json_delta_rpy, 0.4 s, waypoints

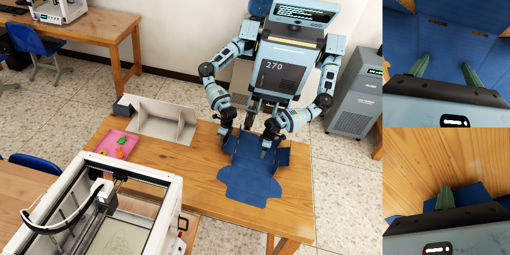R 478 -255 33, 0 -4 -100, -98 22 -1, 0. L 476 -4 15, 0 -1 -100, 100 -4 0, 80. Base. Camera 1653 -191 1219, -71 -16 -69, -27 96 6

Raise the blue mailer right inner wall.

{"right": {"position": {"x": 2.7, "y": 35.5, "z": 38.2}, "rotation": {"roll": 1.0, "pitch": 0.1, "yaw": 0.2}}, "left": {"position": {"x": -1.9, "y": 0.2, "z": -11.8}, "rotation": {"roll": -0.4, "pitch": 0.5, "yaw": 0.1}, "grip": 0.73}}
